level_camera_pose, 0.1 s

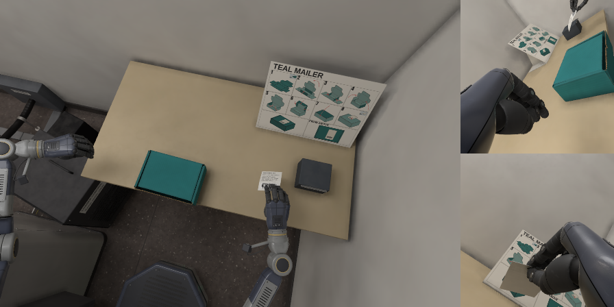R 137 869 159, -3 50 87, -2 -87 50, 0, tips 15 39 124, 21 49 125, 4 52 125, -13 51 121, -27 49 109. L -510 879 286, 46 88 10, -86 47 -19, 0, tips 15 -58 117, 22 -45 123, 5 -48 124, -13 -51 122, -27 -53 110. Base. Camera 1883, 0 95 32, 100 0 0
R534717290497550587498413550000t500500500i500500500m500500500r500500500l500500500 L373720322546588510414547481000t500500500i500500500m500500500r500500500l500500500 B500500500

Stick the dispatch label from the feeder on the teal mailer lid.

R535718290497550587498413550000t502509497i500498499m500498499l500501500 Lt506476482i497518490m500510495
